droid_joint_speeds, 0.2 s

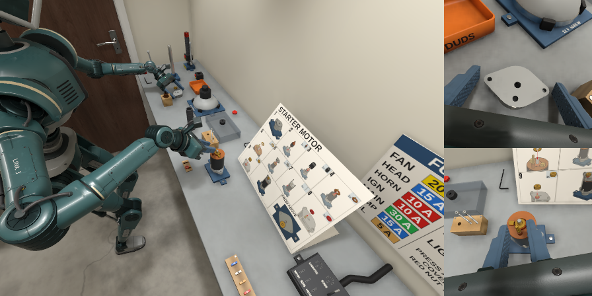R joints 45 76 -48 116 -123 46 31, 533 -330 168, 75 19 -64, 24 -97 -1, 24. L joints 19 51 -21 85 -90 49 -49, 550 324 21, 57 -54 -61, -69 -72 0, 102. Torso joints 411. Base. Camera 377 -803 673, 28 64 -71, 93 -37 3

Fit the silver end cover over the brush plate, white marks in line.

[0.00, 0.00, 0.00, 0.00, 0.00, 0.00, 0.00, 0.78, 0.00, 0.00, -0.02, 0.03, -0.04, -0.03, 0.02, 0.08, 0.000, 0.000, 0.000, 0.00]
